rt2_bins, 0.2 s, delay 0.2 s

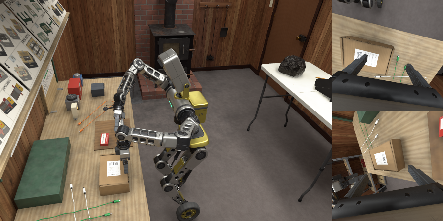R 485 94 206, 22 67 -71, -4 -72 -69, 110. L 464 383 212, 0 0 -100, 5 100 0, 108. Base. Camera 516 1331 1214, -22 -79 -57, -97 25 3

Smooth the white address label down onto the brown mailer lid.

1 128 128 128 128 128 128 0 128 128 128 128 128 128 5 128 128 128
